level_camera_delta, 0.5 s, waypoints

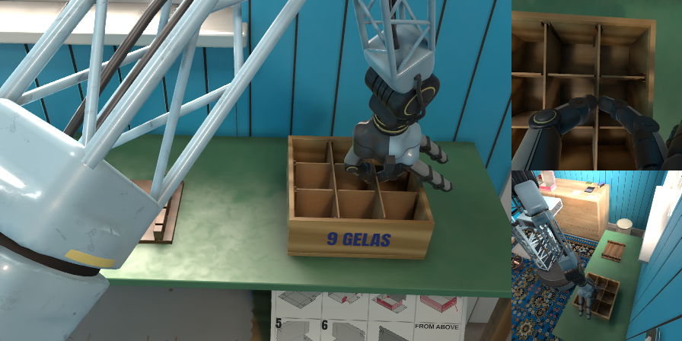R 232 670 794, 6 94 35, 100 -4 -6, 0, tips 0 -11 175, 30 126 156, 0 10 176, -30 126 156. Camera 773, 0 64 77, 100 0 0

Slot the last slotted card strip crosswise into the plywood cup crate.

R500510500500500500500t500500497i500500500m500496496r500502498
